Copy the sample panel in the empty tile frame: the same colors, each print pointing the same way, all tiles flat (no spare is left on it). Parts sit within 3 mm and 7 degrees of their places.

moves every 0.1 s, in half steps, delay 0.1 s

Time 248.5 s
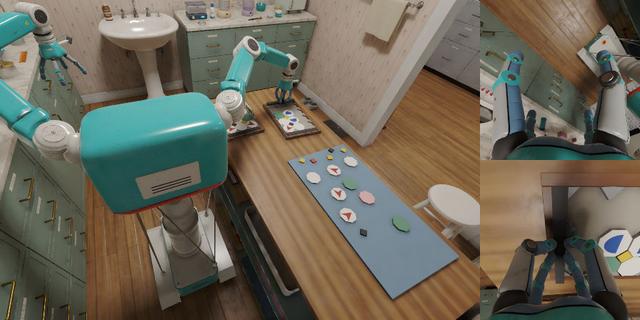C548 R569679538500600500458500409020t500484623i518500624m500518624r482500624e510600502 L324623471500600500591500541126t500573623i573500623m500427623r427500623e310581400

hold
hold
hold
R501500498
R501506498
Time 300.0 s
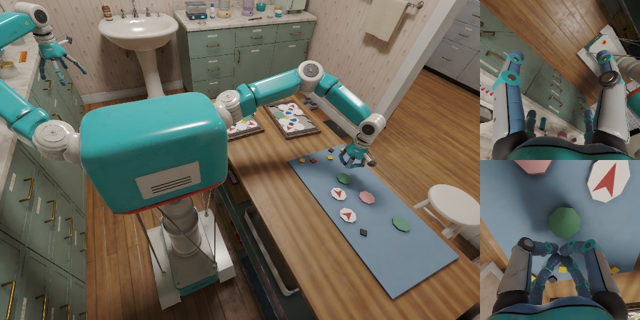C548 R621672410500600500415500552006t500489616i507500614m500508614r494500613e567601453 L324623471500600500591500541126t500573623i573500623m500427623r427500623e310581400

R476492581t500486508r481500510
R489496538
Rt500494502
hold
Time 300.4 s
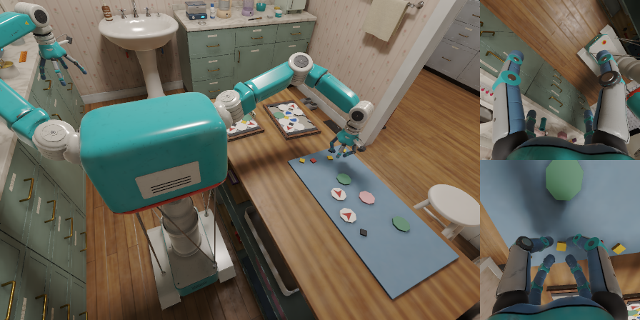C548 R617671424500600500414500551033t500477623i522500623m500523623r478500623e560600467 L324623471500600500591500541126t500573623i573500623m500427623r427500623e310581400

Rt500499500
Rt500499500i502500500m500501500r498500500
R505508470500502500500t500491500i510500500m500509500r490500500
R512522431500504500500t500485500i515500500m500515500r485500500
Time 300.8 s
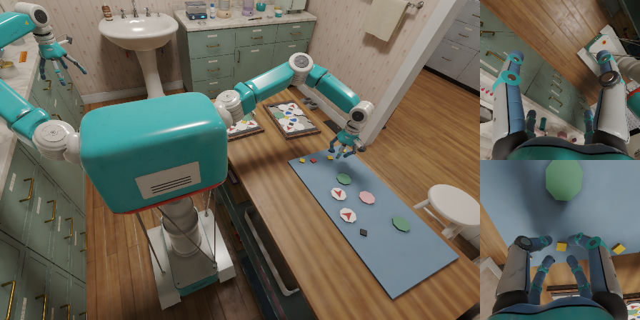C548 R617671424500600500414500551036t500475623i525500623m500525623r475500623e561600467 L324623471500600500591500541126t500573623i573500623m500427623r427500623e310581400

R516530409500506500500
R518532405500506500500r491500500
R513524427500506500500
R509514455
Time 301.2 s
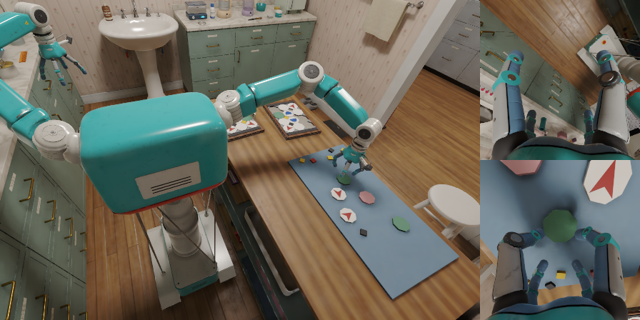C548 R620678404500600500417500555064t500461623i538500623m500539623r462500623e568601452 L324623471500600500591500541126t500573623i573500623m500427623r427500623e310581400

R504504480
R502500494
hold
hold
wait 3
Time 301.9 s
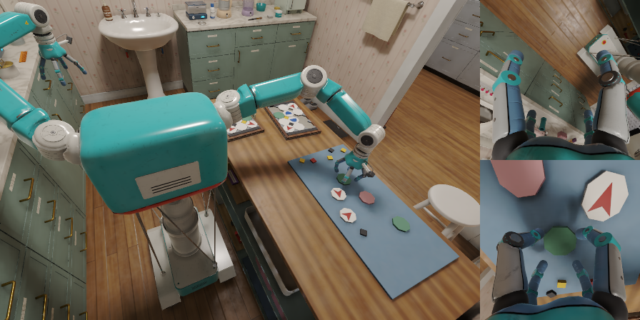C548 R621679401500600500417500556066t500460623i539500623m500539623r461500623e570602446 L324623471500600500591500541126t500573623i573500623m500427623r427500623e310581400

R500498500
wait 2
R498506499
R498514499500502500500
R498518499
R501516498
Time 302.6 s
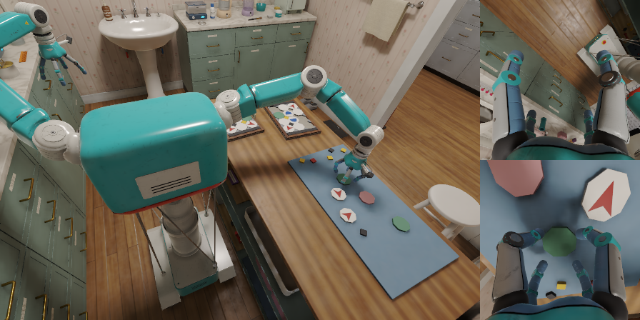C548 R621681401500600500418500557066t500460623i539500623m500539623r461500623e570602446 L324623471500600500591500541126t500573623i573500623m500427623r427500623e310581400

R501512498
R501508498
hold
R500498500
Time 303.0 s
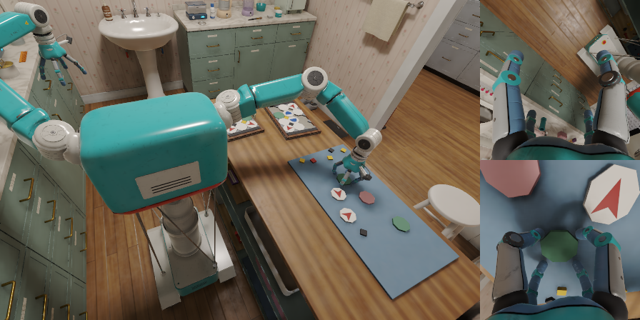C548 R621684401500600500418500557066t500460623i539500623m500539623r461500623e570603445 L324623471500600500591500541126t500573623i573500623m500427623r427500623e310581400

Rt500505500i495500500m500496500r504500500
Rt500512500i488500500m500488500r512500500
Rt500513500i488500500m500488500
Rt500506500i489500500m500488500r512500500
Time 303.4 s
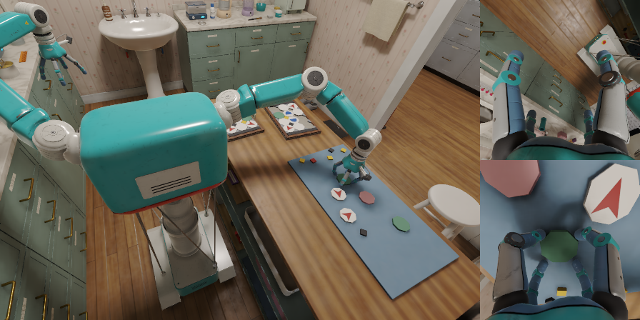C548 R621684401500600500418500557059t500464624i536500624m500536623r464500623e570603445 L324623471500600500591500541126t500573623i573500623m500427623r427500623e310581400

R500500500502500501500t500505498i491500497m500492497r507500498
hold
Rt500509497i488500496m500489496r511500497
Rt500508498i488500496m500489497r511500497
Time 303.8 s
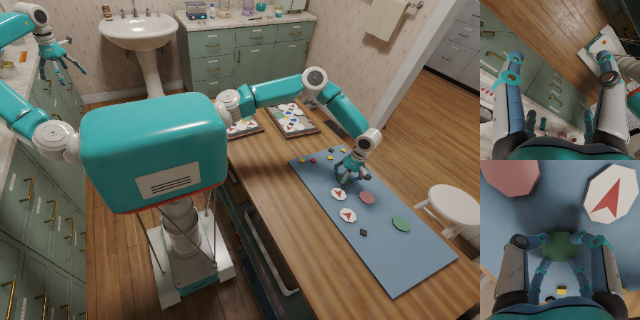C548 R621684401500600500418500557045t500471623i529500623m500530623r470500623e570603445 L324623471500600500591500541126t500573623i573500623m500427623r427500623e310581400

Rt500508498i487500496m500487497r512500497
Rt500509498i485500496m500486496r514500496
Rt500510497i484500495m500485495r515500495
Ri482500494m500483494r516500494
Rt500511496i481500493m500482494r518500494
Rt500512495i480500492m500481493r519500493
Rt500513495i479500492m500479492r520500492
R500502500t500514495i477500491m500478492r522500492
R500492500t500515494i476500490m500477491r523500491
R499478504t500516493i475500489m500476490r524500490
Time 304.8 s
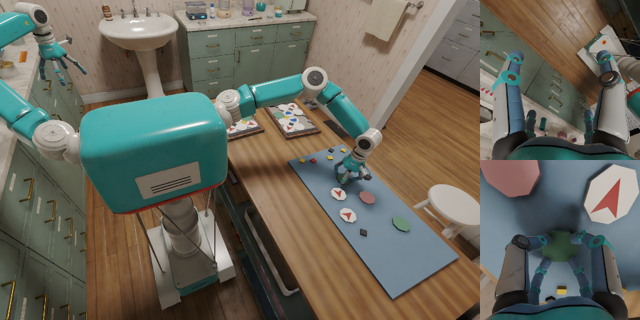C548 R621684401500600500418500557043t500473623i529500623m500529623r470500623e570603445 L324623471500600500591500541126t500573623i573500623m500427623r427500623e310581400

R494464519500498500500t500517493i474500488m500474489r525500489
R488456540t500518492i472500487m500473488r527500488
R482456568500496500500t500519492i471500486m500472487r528500487
R478460587500496500500t500520491i470500485m500471486r529500486
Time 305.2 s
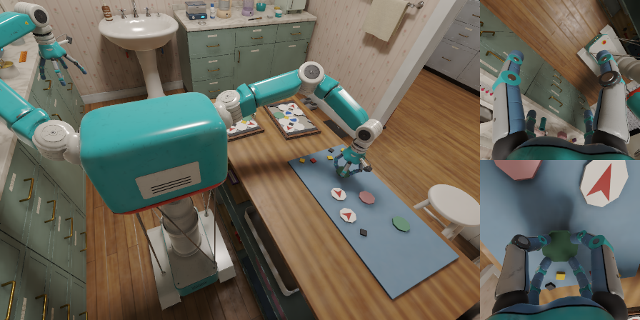C548 R619676407500600500417500556043t500473623i529500623m500529623r470500623e568601451 L324623471500600500591500541126t500573623i573500623m500427623r427500623e310581400

R475472599499496502500i469500485m500470485r530500485
R474484603499496502500t500521490i468500483m500469484r531500484
R473492605500496500500t500522489i467500482m500468483r532500483
R473496607500496500500
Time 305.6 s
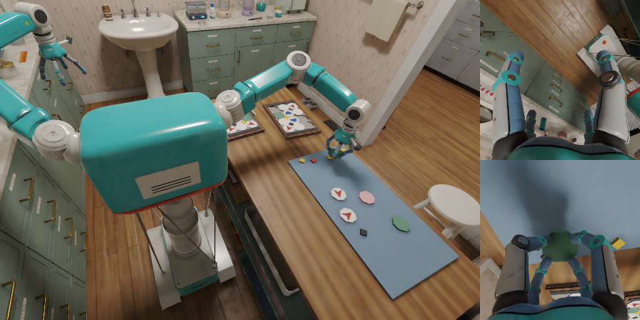C548 R614671430500600500415500553043t500473623i529500623m500529623r470500623e559599469 L324623471500600500591500541126t500573623i573500623m500427623r427500623e310581400

R471498604500494500500e444502563
R471498604e443506558
R473496605500496500500
R473496605501496502500
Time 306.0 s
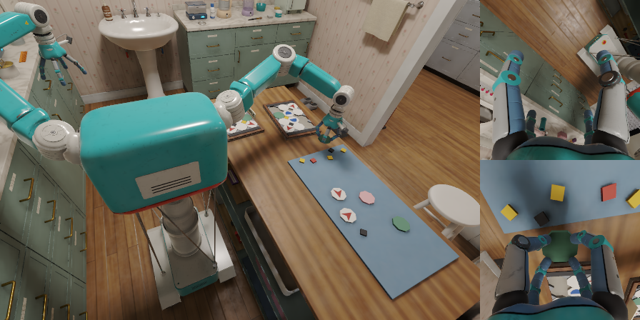C548 R608671453500600499413501550043t500473623i529500623m500529623r470500623e546600484 L324623471500600500591500541126t500573623i573500623m500427623r427500623e310581400

R473498605501496502500
R473498605500496500500
R473500605500494500500
R474506603
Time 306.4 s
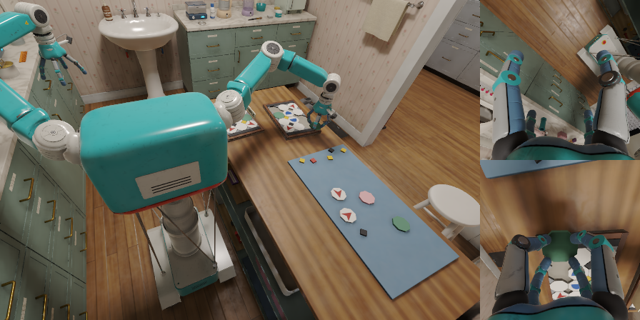C548 R602671477500600499412500547043t500473623i529500623m500529623r470500623e534600493 L324623471500600500591500541126t500573623i573500623m500427623r427500623e310581400

R476516597502496501500
R478528587502494501500
R482528570
R487522550500498500500
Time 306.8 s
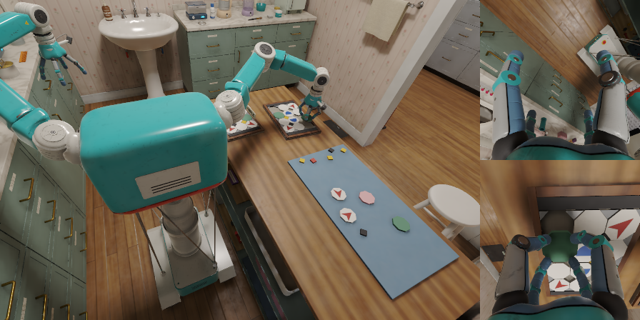C548 R597676498499600500410499544043t500473623i529500623m500529623r470500623e527603497 L324623471500600500591500541126t500573623i573500623m500427623r427500623e310581400

R492514533
R497506516501498498500
R498502506
hold
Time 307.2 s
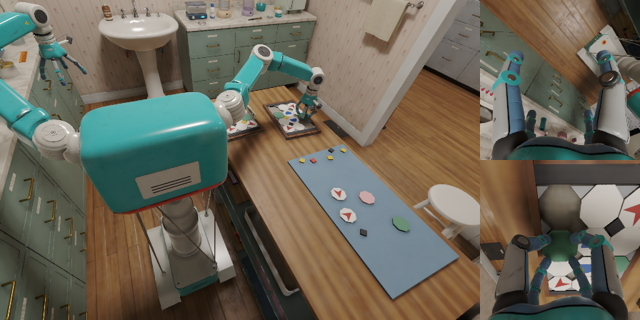C548 R595679504500600500410500543043t500473623i529500623m500529623r470500623e525607499 L324623471500600500591500541126t500573623i573500623m500427623r427500623e310581400

hold
hold
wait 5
R501496496
hold
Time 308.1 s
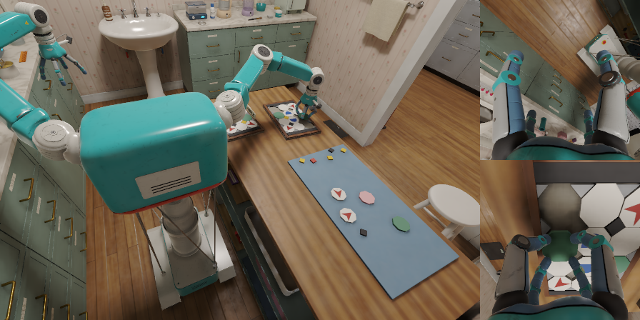C548 R595679504500600500409500543043t500473623i529500623m500529623r470500623e525607499 L324623471500600500591500541126t500573623i573500623m500427623r427500623e310581400

hold
hold
R500500500
R502504501
R502508499
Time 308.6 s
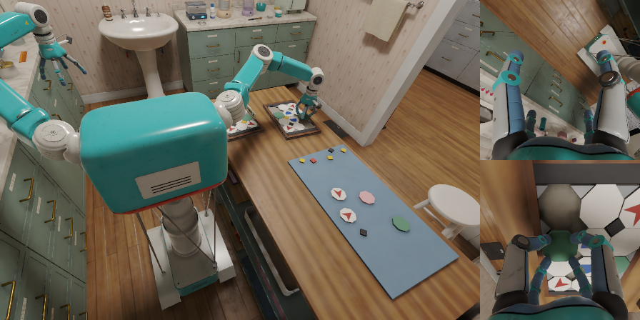C548 R595679504500600500410500543043t500473623i529500623m500529623r470500623e525607499 L324623471500600500591500541126t500573623i573500623m500427623r427500623e310581400

R501508498
R501506498
R501506498
R500506500
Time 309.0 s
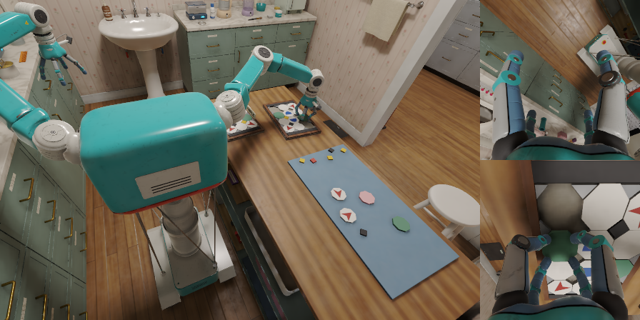C548 R595681504500600500410500543043t500473623i529500623m500529623r470500623e525608499 L324623471500600500591500541126t500573623i573500623m500427623r427500623e310581400

R502506501
R502504501
hold
hold
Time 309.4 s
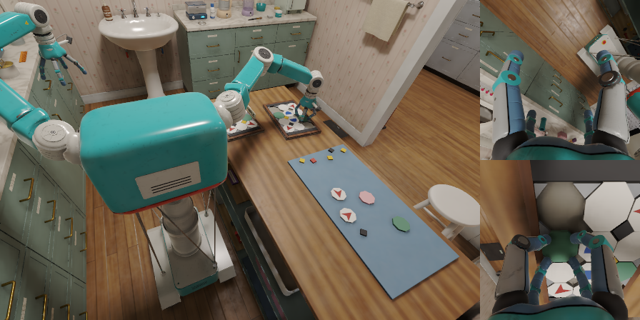C548 R595683505500600500410500543043t500473623i529500623m500529623r470500623e526609499 L324623471500600500591500541126t500573623i573500623m500427623r427500623e310581400

Rt500520491i469500485m500470485r530500485
Rt500510496i482500493m500482493r518500493
Rt500498500i498500499m500498499r502500499
Rt500494501i504500500m500504500r496500500
Rt500492501i505500500m500505500r495500500
Rt500494500i506500500m500506500r495500500
Rt500497500i503500500m500503500r497500500
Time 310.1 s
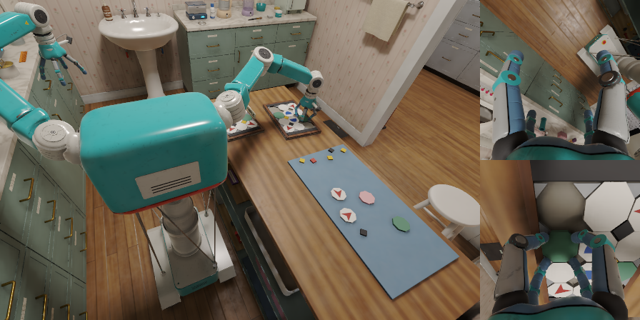C548 R595683505500600500410500543052t500467623i532500623m500532623r468500623e526609499 L324623471500600500591500541126t500573623i573500623m500427623r427500623e310581400

Ri501500500r499500500
Rt500501500
Rm500499500
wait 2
R501486498
R501474496
R502462480500498500500
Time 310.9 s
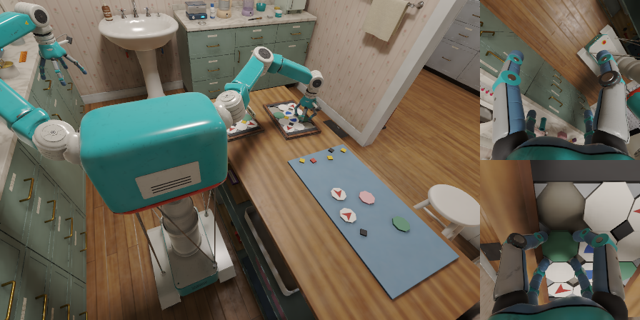C548 R595682505500600500410500543054t500466623i534500623m500534623r466500623e526608499 L324623471500600500591500541126t500573623i573500623m500427623r427500623e310581400

R504456457500494500500t500495500i504500500m500504500r496500500
R508462431500492500500t500494500i505500500m500506500r494500500
R511474412499490502500i505500500r495500500
R512486401499490502500
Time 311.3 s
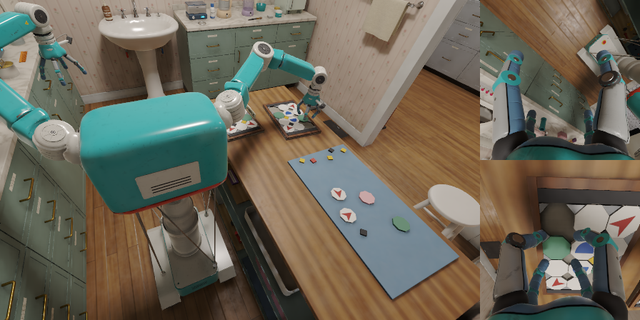C548 R596674496500600500408500539059t500463623i536500623m500536623r464500623e525603498 L324623471500600500591500541126t500573623i573500623m500427623r427500623e310581400

R513494398500490500500
R514496396500490500500
R513498393500492500500
R512498395500492500500
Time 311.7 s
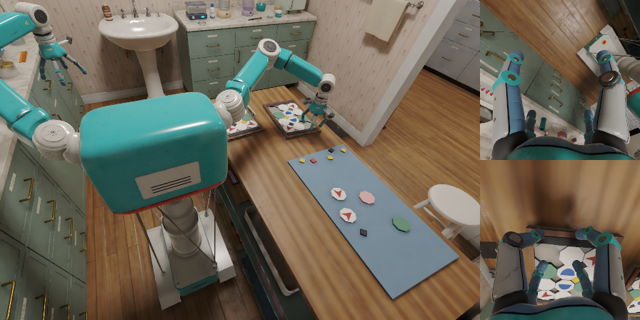C548 R599672474500600500405500532065t500461623i539500623m500539623r461500623e532599494 L324623471500600500591500541126t500573623i573500623m500427623r427500623e310581400

R512498395500490500500
R512498395500490500500
R512498395500490500500
R514498396500490500500
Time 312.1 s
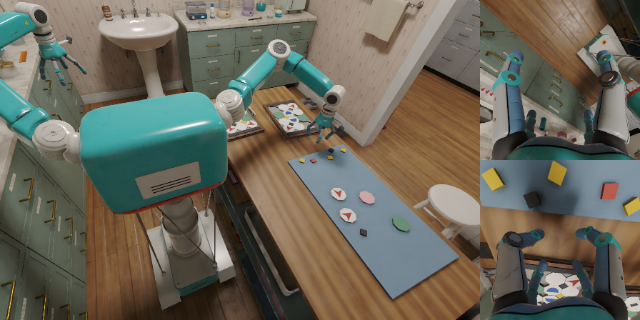C548 R601673450500600500403500525065t500461623i539500623m500539623r461500623e542597486 L324623471500600500591500541126t500573623i573500623m500427623r427500623e310581400

R514498396500490500500
R512498395500490500500
R512498397500492500500
R513496398498492499500
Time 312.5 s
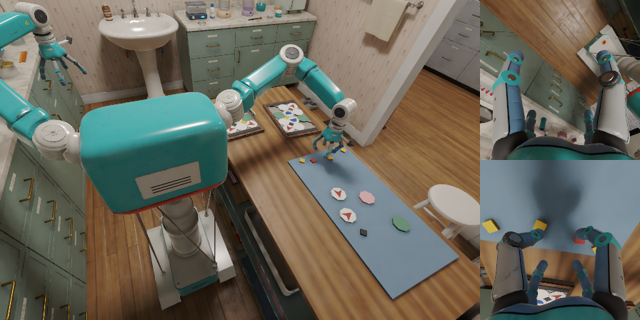C548 R604673427500600501402500518065t500461623i539500623m500539623r461500623e553597475 L324623471500600500591500541126t500573623i573500623m500427623r427500623e310581400

R512498395498490499500
R512498395500490500500
R512500395500490500500
R512510401500490500500
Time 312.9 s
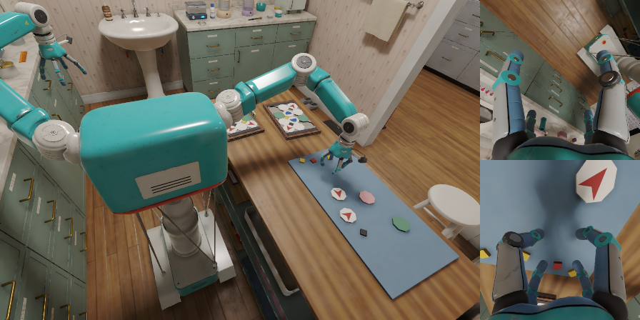C548 R606673404500600500401500511065t500461623i539500623m500539623r461500623e564599460 L324623471500600500591500541126t500573623i573500623m500427623r427500623e310581400

R511522412500490500500
R510526430500492500500
R506522450500494500500
R503514468500494500500
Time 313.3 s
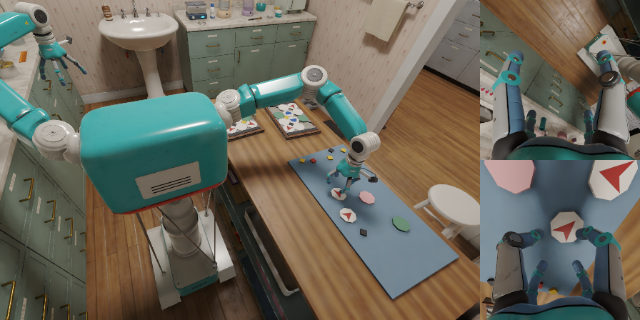C548 R608677385499600500400499503065t500461623i539500623m500539623r461500623e570602443 L324623471500600500591500541126t500573623i573500623m500427623r427500623e310581400

R503508482
hold
R501500498
hold
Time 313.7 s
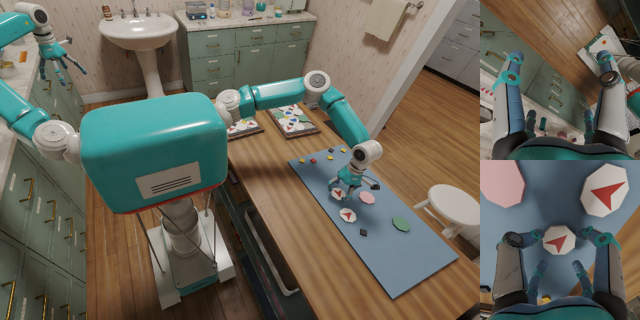C548 R609679380499600500400499501065t500461623i539500623m500539623r461500623e571603438 L324623471500600500591500541126t500573623i573500623m500427623r427500623e310581400

hold
hold
R500506500
R502514501
R502518501
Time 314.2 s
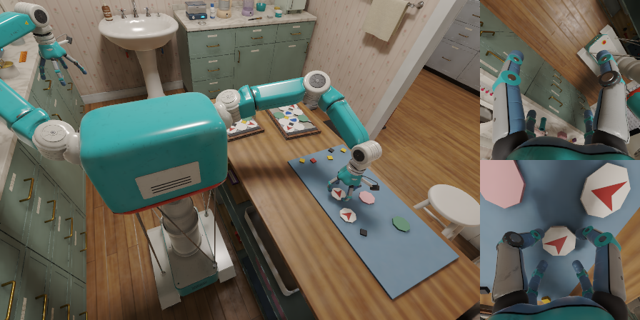C548 R609681380499600500400499501065t500461623i539500623m500539623r461500623e572603438 L324623471500600500591500541126t500573623i573500623m500427623r427500623e310581400

R501516498499500498500
R501512498
R500506500t500504500i496500500m500496500r504500500
R500502500t500512500i488500500m500488500r512500500
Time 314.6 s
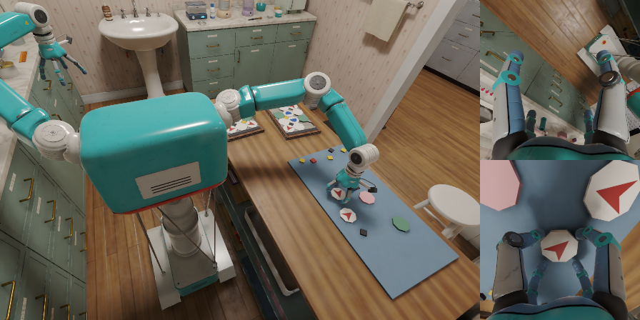C548 R609684380501600500400501501065t500461623i539500623m500539623r461500623e572604438 L324623471500600500591500541126t500573623i573500623m500427623r427500623e310581400

Rt500512500i488500500
Rt500511500i488500500m500489500r511500500
Rt500504498i493500498m500493498r507500498
Rt500505498i491500497m500491497r509500497
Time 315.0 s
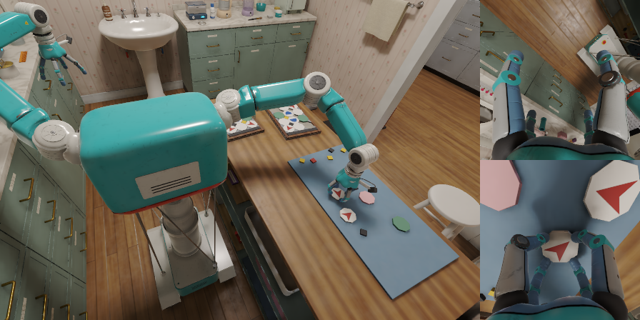C548 R609684380501600499400501501045t500472624i530500624m500530624r469500624e572604438 L324623471500600500591500541126t500573623i573500623m500427623r427500623e310581400

Rt500507497i488500496m500488496r512500496
Rt500508498i486500496m500487496r513500496
Rt500509498i485500496m500485496r515500496
Rt500510497i484500495m500484495r516500495
Rt500511496i482500493m500483494r517500494
R500502500t500512496i481500493m500481493r519500493
R500492500t500513495i480500492m500480492r520500492
R499480502502498501500t500514495i478500491m500479492r521500492
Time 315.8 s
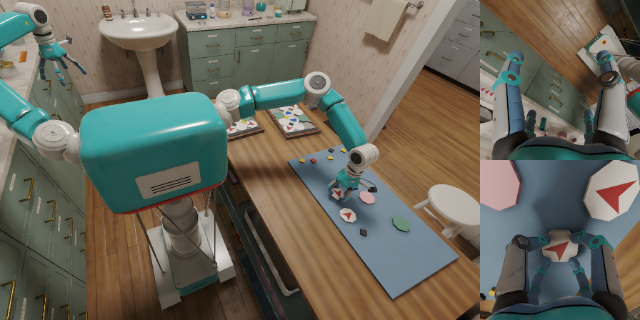C548 R609684380501600499400501501043t500473623i529500624m500529623r470500623e572604438 L324623471500600500591500541126t500573623i573500623m500427623r427500623e310581400

R499464518500492500500t500515494i477500490m500477491r523500491
R497454539500484500500
R494454563500478500500t500516493i475500489m500475489r525500489
R493462581502474501500t500517493i473500488m500474488r526500488
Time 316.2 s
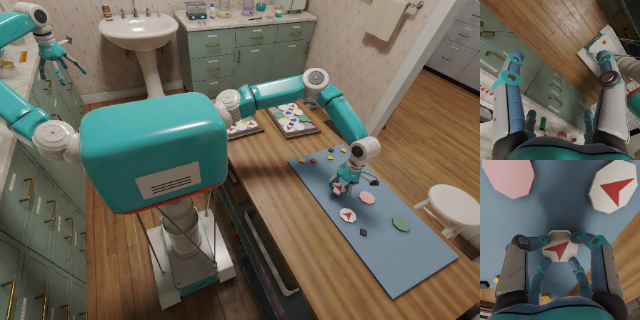C548 R609677385500600500400500494043t500473623i529500624m500529623r470500623e570602443 L324623471500600500591500541126t500573623i573500623m500427623r427500623e310581400

R491472593502472501500t500518492i472500487m500473487r528500487
R490482597499472502500t500519491i471500486m500471486
R492492600499474502500t500520491i470500485m500470486r530500486
R492496600502474501500t500521491i469500485m500469485r531500485e459498569
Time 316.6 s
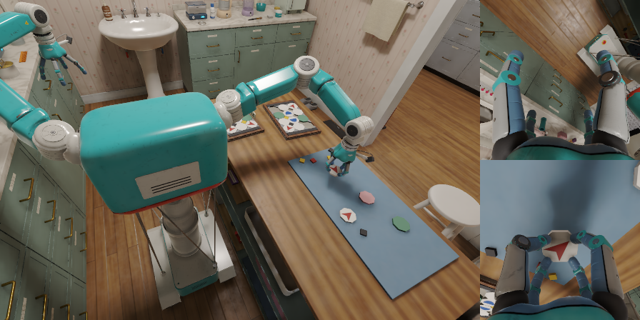C548 R607671405500600500403500474043t500473623i529500624m500529623r470500623e564598460 L324623471500600500591500541126t500573623i573500623m500427623r427500623e310581400

R492498600502472501500t500522490i468500483m500468484r532500484
R492498600500472500500t500522489i467500482m500467482r533500482
R490498599500472500500
R490496597500472500500
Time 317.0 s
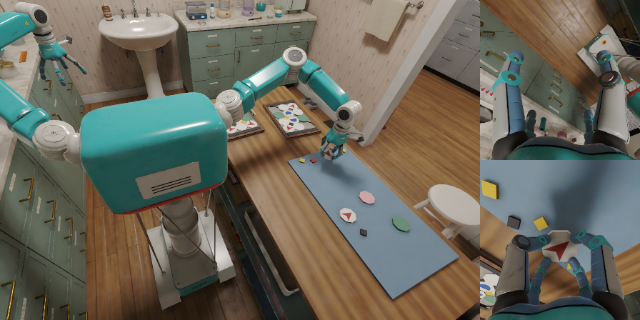C548 R605671427500600500411500454043t500473623i529500624m500529623r470500623e554597475 L324623471500600500591500541126t500573623i573500623m500427623r427500623e310581400

R492496598500474500500
R492498598502474501500
R492498598502472501500
R492498598500472500500
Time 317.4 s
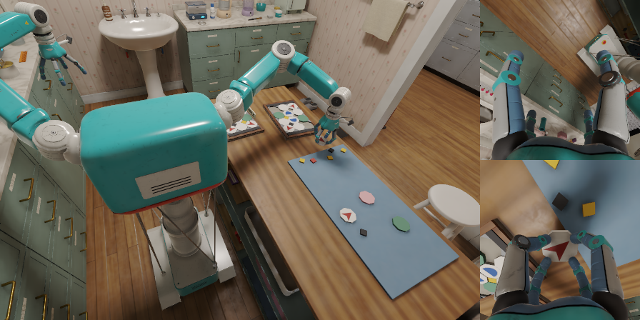C548 R603671449500600500422500437043t500473623i529500624m500529623r470500623e543596485 L324623471500600500591500541126t500573623i573500623m500427623r427500623e310581400

R490500599500472500500
R490504597500474500500
R492516591500474500500e475516522
R495528582500472500500
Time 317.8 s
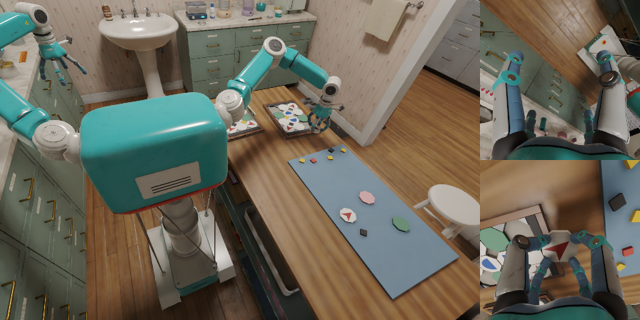C548 R601671472500600500438500422043t500473623i529500624m500529623r470500623e535595491 L324623471500600500591500541126t500573623i573500623m500427623r427500623e310581400

R495528565502474501500
R496522549502478501500
R497514530500484500500
R499508516500492500500
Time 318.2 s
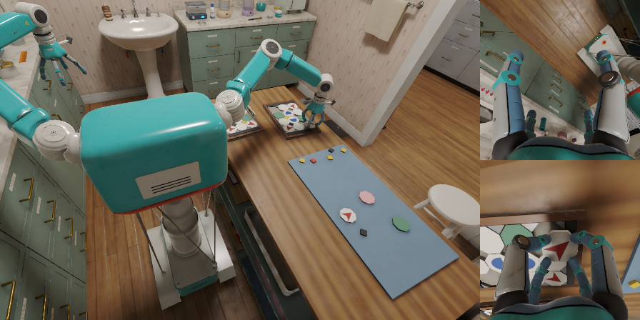C548 R600678487500600500454500411043t500473623i529500624m500529623r470500623e532599494 L324623471500600500591500541126t500573623i573500623m500427623r427500623e310581400

hold
hold
hold
hold
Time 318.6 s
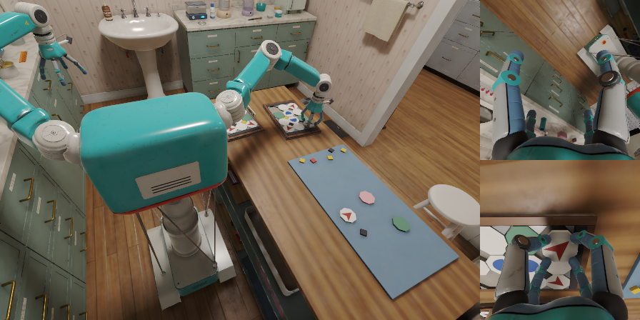C548 R600679489500600500457500410043t500473623i529500624m500529623r470500623e532600494 L324623471500600500591500541126t500573623i573500623m500427623r427500623e310581400

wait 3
R500498500500498500500
R501500502
R501502504
R501504504
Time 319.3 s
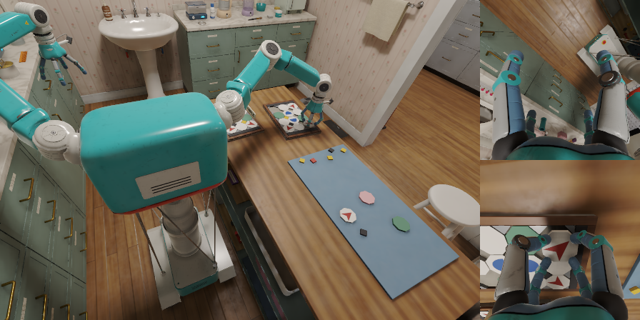C548 R600679490500600500458500409043t500473623i529500624m500529623r470500623e532600494 L324623471500600500591500541126t500573623i573500623m500427623r427500623e310581400

R501504504
R501504502
R502506501
R501508498
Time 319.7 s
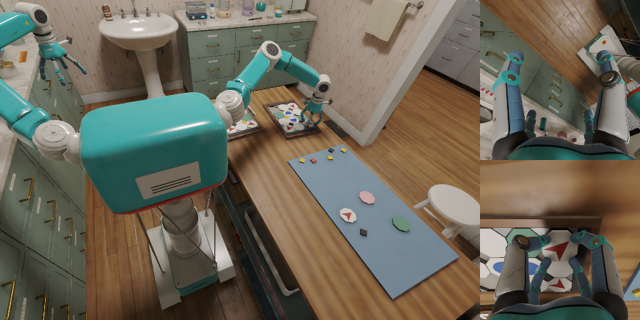C548 R600681491500600500458500409043t500473623i529500624m500529623r470500623e532601494 L324623471500600500591500541126t500573623i573500623m500427623r427500623e310581400

R501508498
R501506498
R500502500
hold
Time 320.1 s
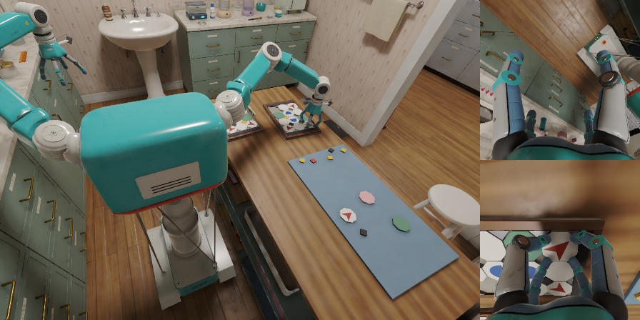C548 R600683491500600500458500409043t500473623i529500624m500529623r470500623e533602494 L324623471500600500591500541126t500573623i573500623m500427623r427500623e310581400

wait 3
Rt500521490i469500484m500469484r531500484
Rt500510496i482500493m500482493r518500493
Rt500498500i498500499m500498499r502500499
Rt500493501i504500500m500504500r496500500
Ri505500500m500505500r495500500
Rt500494500i506500500
Ri504500500m500503500r497500500
